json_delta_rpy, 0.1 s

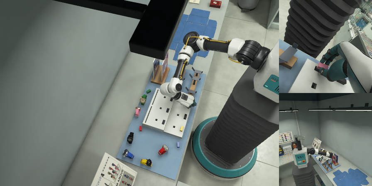R 212 -338 71, -17 14 -97, -31 93 19, 10, tips 15 35 124, 24 58 126, 6 60 125, -10 43 56, -22 41 51. Base. Camera 870 -93 1397, -34 -36 -87, -63 77 -7

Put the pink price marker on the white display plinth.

{"arm": {"position": {"x": 0.2, "y": -0.6, "z": -1.1}, "rotation": {"roll": 0.1, "pitch": 0.9, "yaw": -0.4}, "grip": 0.00}}
